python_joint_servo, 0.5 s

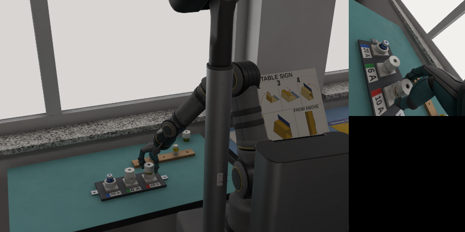R joints -1 16 27 125 -18 5 7, 433 214 58, -1 -1 -100, 82 57 -1, 41, tips 12 12 105, 20 66 105, 6 66 106. Torso joints 493. Base. Camera -775 436 792, 89 -23 -40, -25 -97 -1
arm.servo_j([-0.016, 0.281, 0.471, 2.173, -0.311, 0.091, 0.128])
arm.gripper.move(0.041)
arm.move_thumb(0.012, 0.012, 0.105)
arm.move_index(0.020, 0.066, 0.105)
arm.move_middle(0.006, 0.066, 0.106)
torso.move(0.493)
base.move(0.000, 0.000, 0.000)

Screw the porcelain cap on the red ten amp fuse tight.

arm.servo_j([0.648, 0.811, 1.162, 1.909, -0.270, 0.552, -0.961])
arm.move_index(0.020, 0.065, 0.105)
arm.move_middle(0.006, 0.067, 0.106)
